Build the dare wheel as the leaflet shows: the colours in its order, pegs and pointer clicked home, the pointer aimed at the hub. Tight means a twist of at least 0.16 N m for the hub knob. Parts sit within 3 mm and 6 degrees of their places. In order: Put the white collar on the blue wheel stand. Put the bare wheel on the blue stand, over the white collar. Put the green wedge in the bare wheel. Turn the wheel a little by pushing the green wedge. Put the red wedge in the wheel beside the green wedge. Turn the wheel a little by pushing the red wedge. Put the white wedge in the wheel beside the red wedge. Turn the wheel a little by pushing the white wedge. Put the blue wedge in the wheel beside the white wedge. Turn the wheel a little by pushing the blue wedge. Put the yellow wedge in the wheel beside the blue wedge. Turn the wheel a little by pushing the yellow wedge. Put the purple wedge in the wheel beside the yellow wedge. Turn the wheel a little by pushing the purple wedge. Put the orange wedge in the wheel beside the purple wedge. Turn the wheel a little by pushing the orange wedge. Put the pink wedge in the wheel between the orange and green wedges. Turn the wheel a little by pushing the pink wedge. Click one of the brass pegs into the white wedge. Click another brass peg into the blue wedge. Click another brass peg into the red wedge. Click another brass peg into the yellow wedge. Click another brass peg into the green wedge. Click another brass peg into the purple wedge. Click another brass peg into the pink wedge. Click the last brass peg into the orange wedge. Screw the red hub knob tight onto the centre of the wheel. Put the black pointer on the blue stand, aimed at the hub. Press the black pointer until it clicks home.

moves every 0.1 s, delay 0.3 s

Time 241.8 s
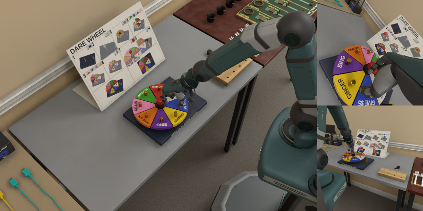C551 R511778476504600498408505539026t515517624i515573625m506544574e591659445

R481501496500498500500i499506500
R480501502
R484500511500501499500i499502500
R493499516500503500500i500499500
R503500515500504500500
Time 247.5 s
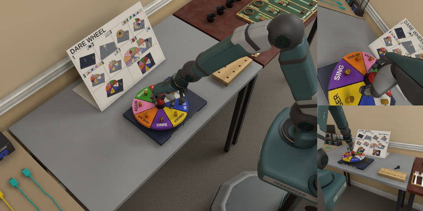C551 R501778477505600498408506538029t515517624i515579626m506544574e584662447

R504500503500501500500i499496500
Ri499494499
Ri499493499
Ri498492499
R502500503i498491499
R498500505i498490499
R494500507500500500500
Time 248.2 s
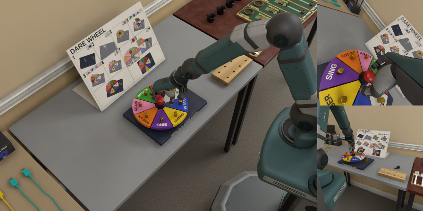C551 R502778480504600498408505540030t515517624i516581625m506544574e585662448

R495500505503495500500i499492499
R499500502507490500500i500495500
R500500499511485500500
R499500498514481500500i500499500
R499501498515480499500
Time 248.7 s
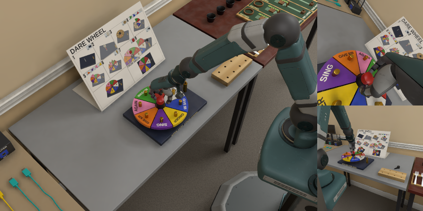C551 R500778482505600504406503533026t515517624i514572625m506543574e583663448

R500501498514482499500i501502500
R500501498512485500500i501504500
R500501498510488500500
R500500499506493500500i500503500
hold
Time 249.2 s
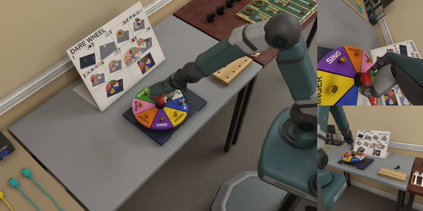C551 R499778482500595530400500501026t515517624i515573625m506544574e584662447

R500500500
R500500500500500500500
Rt501505500i500496500
R500500500
Ri500496500
Rt500504500i500496500
hold
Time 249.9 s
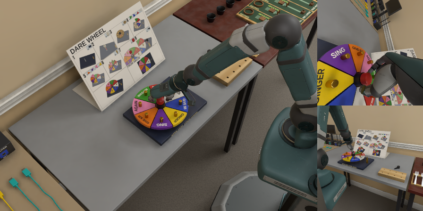C551 R499778482498594535400500494023t515520624i515573625m506544574e584662447

Rt500503500i500496500
Rt500503500i500497500
Rt500503500i500496500
Rt500499500
Rt500503499
Rt501512497i502490497m500500498
R500500500t502520494i503482494m500500497
Rt502521494i503480493m500500497
Ri502481494m500500497
Rm500500497
Rm500500497
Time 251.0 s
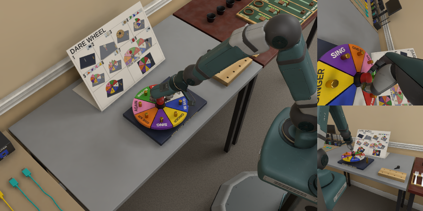C551 R499779482498594535400500494013t516527624i516566625m506544571e584662447

Rm500500497
hold
R500499500496504500500m500500497
R500498501492509500500
R500498502488514500500
R500498503486518501500t503521494m500501498
R500498504485521503500
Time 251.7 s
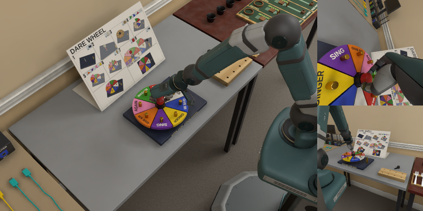C551 R499779481500595530400500501013t514527624i516566625m507544565e583662447

R501498504484523504500
R502498504485523505500t509521494
R502499505486522505500
R503499505487521506500
R503499504489518506500t513521494
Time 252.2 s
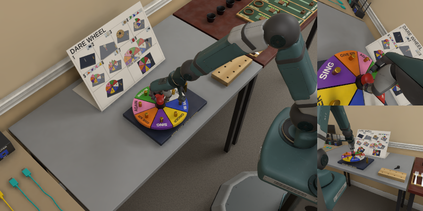C551 R499778481500600502408499538013t508527623i516565625m507545563e583663448

R503499503494511504500
Rt515521494
hold
hold
R502499503497506502500t516521494
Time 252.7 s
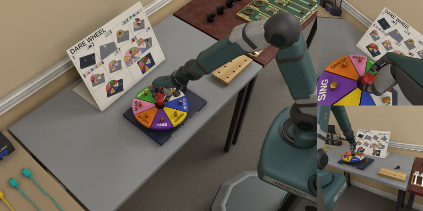C551 R499778482490599487420500560013t508528623i517566625m507545563e584663449

R503500503494511505500
R504500503493512506500t518521494
R503500503494511505500
R503499504496507503500
R504499504t502516495
Rt495511496
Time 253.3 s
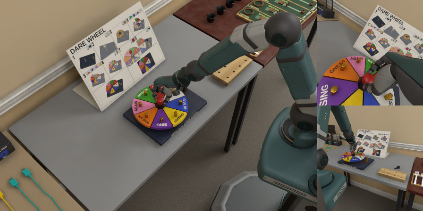C551 R499778481482597482428500569011t518529624i517566625m507545563e584662449

hold
R501499501500500500500t494511496
hold
Rt494515495i502481493
hold
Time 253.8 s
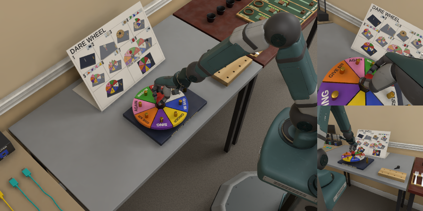C551 R498778481479596480430500572006t525533623i516564625m507545563e584663449

Rt494513496i502483494
R505499503t498505499i501493498
R506499504500501500500t501499500i501501500
R506499504t500498500i500503500
Rt499496500i500504500
Rt493491501i499506500m500499504
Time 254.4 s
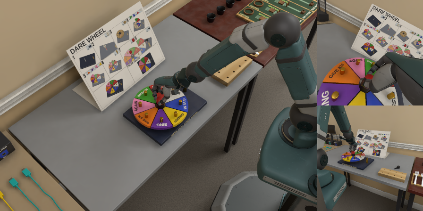C551 R498778481479596480431499572007t525532623i516564625m507545563e584662449

Rt489490501i499506500m500499507
Rt487491500m500498507
R500500500t493496500i500501500m500500506
Rt498500500m500500504
Rm500501503
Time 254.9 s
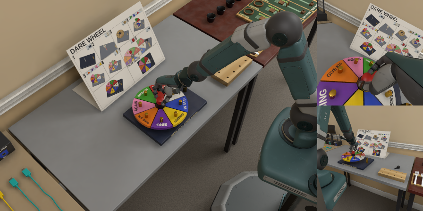C551 R499778482479596480431499573022t519522624i515573625m507543568e585662449

R500497500
R500493500
R500488500
R501486501
R504487505501500499500
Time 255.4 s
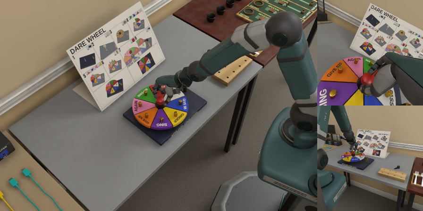C551 R499777482479596480431499572023t515520624i515573625m507544574e586662449

R508489512503499499500
R516495525508497499500
R524501537512496498500
R529505544514495496500
R532508547515495495500
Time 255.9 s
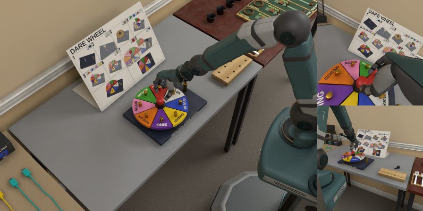C551 R501771485480596482431498572023t515520624i515573625m507544574e590660448

R532509549516495495500
R533509549516496494500
R533509549516496493500
R533509550516496492500
R532509550516496491500
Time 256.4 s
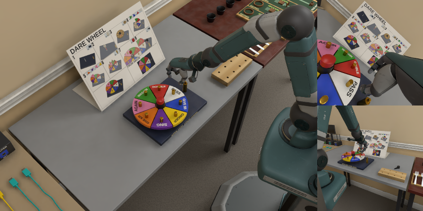C551 R518774511488599510423485562023t515520624i515573625m507544574e593660456

R533510550516496490500
R533509549515496489500
R533509549515496489500
R533510549515496488500
R533510549515496487500
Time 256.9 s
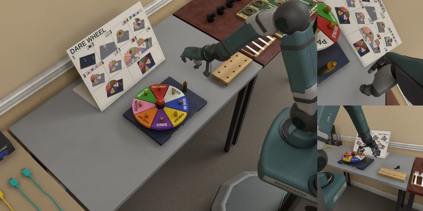C551 R536779538502593537416481551023t515520624i515573625m507544574e594665467

R531511547514496487500
R529512544512497487500
R523512535509498490500
R516512522506499494500
R508507511504499497500
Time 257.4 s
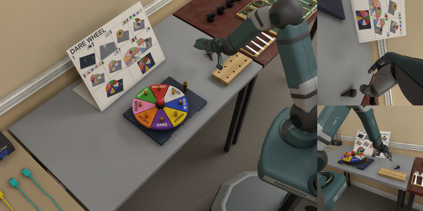C551 R553784565518577561409490540023t515520624i515573625m507544574e595673481

R503503504
hold
hold
R500506499
R500512499
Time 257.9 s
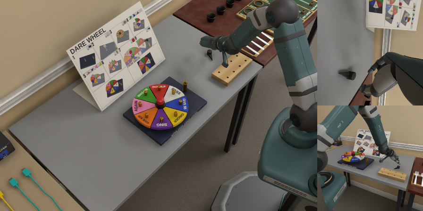C551 R559788573523570567408495538023t515520624i515573625m507544574e595677486

R500519499
R500522500500500500500
R501520500
R500514500
R500506499
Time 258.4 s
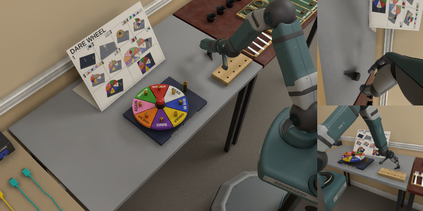C551 R559795573523570567408495538023t515520624i515573625m507544574e593681490

hold
hold
hold
Rt500504500i500496500
hold
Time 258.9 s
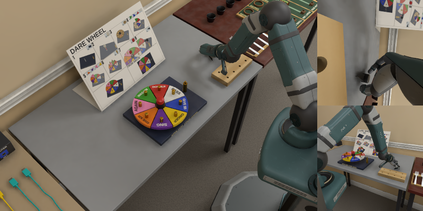C551 R559799573524570567408495538023t515520624i515573625m507544574e593684492

Rt500504500i500496500
Rt500503500i500496500
Rt500503500i500496500
Rt500503500i500496500
Rt500503500i500496500
Rt500503500i500496500
